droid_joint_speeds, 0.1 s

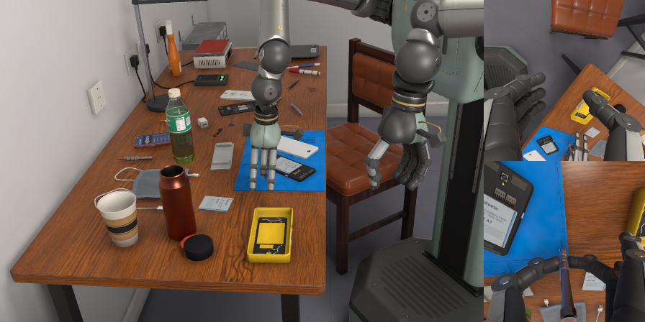R joints 112 15 -127 96 -59 14 111, 557 -101 63, 6 -4 -100, 54 84 0, 5, tips 0 -13 129, 23 81 144, 0 10 131, -23 81 144. L joints 139 55 -126 125 -76 15 -26, 472 292 216, 18 0 -98, 98 -2 18, 52, tips 0 36 145, 23 -34 146, 0 -34 146, -23 -34 146. Torso joints 629. Base. Camera 1056 971 770, -33 -80 -49, -90 42 -8

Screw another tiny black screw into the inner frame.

[0.00, 0.00, 0.00, 0.00, 0.00, 0.00, 0.00, 1.00, 0.000, 0.000, 0.000, 0.000, 0.000, 0.000, 0.000, 0.000, 0.000, 0.000, 0.000, 0.000, 0.00, 0.00, 0.00, 0.00, 0.00, 0.00, 0.00, 0.59, 0.000, 0.000, 0.000, 0.000, 0.000, 0.000, 0.000, 0.000, 0.000, 0.000, 0.000, 0.000, 0.000, 0.000, 0.000, 0.00]
